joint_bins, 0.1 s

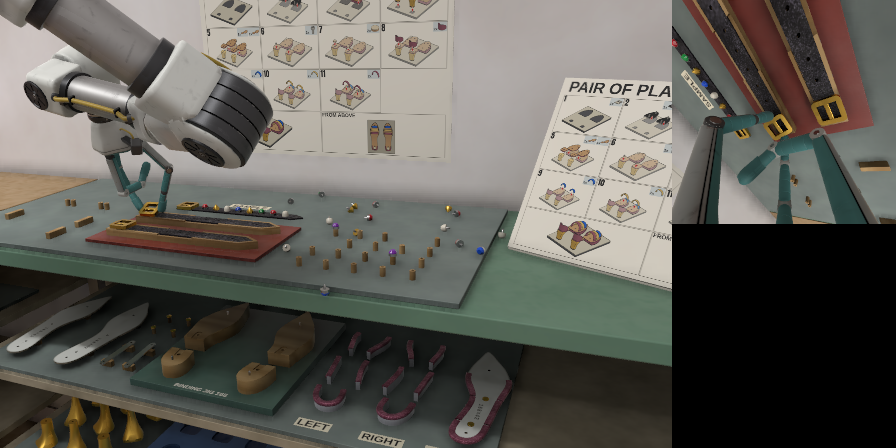R joints 36 42 -73 132 25 -93 -44, 463 -98 42, 38 3 -93, -51 84 -18, 50, tips 0 -25 199, -38 -22 123, -21 14 200. Torso joints 431. Base. Camera -452 -863 361, 88 37 -30, 38 -93 -3

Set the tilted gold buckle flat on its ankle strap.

134 124 135 121 151 121 126 51 128 128 128 128 128 128 128 128 128 128 128 128 128
